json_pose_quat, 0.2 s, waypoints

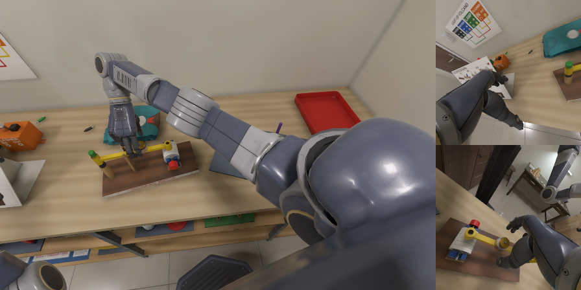R 556 -51 172, 0 0 -100, -89 45 0, 73, tips 15 3 124, 23 92 125, 7 91 125, -10 40 66, -21 39 59. L 572 266 259, 0 0 -100, -100 0 0, 96, tips 15 12 123, 21 -106 124, 4 -106 125, -13 -107 122, -28 -104 102. Base. Camera 96 -41 675, 49 -34 -80, -57 -82 0
{"right": {"position": [0.556, -0.051, 0.172], "rotation": [0.002, 0.525, -0.851, 0.001], "gripper": 0.073, "thumb": [0.015, 0.003, 0.124], "index": [0.023, 0.092, 0.125], "middle": [0.007, 0.091, 0.125], "ring": [-0.010, 0.040, 0.066], "little": [-0.021, 0.039, 0.059]}, "left": {"position": [0.572, 0.266, 0.259], "rotation": [0.001, 0.707, -0.707, -0.001], "gripper": 0.096, "thumb": [0.015, 0.012, 0.123], "index": [0.021, -0.106, 0.124], "middle": [0.004, -0.106, 0.125], "ring": [-0.013, -0.107, 0.122], "little": [-0.028, -0.104, 0.102]}, "base": [0.000, 0.000, 0.000]}

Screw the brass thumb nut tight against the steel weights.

{"right": {"position": [0.555, -0.052, 0.172], "rotation": [0.002, 0.429, -0.903, 0.001], "gripper": 0.051, "thumb": [0.015, 0.016, 0.124], "index": [0.023, 0.080, 0.125], "middle": [0.007, 0.079, 0.125], "little": [-0.021, 0.039, 0.060]}, "left": {"position": [0.572, 0.265, 0.259]}}
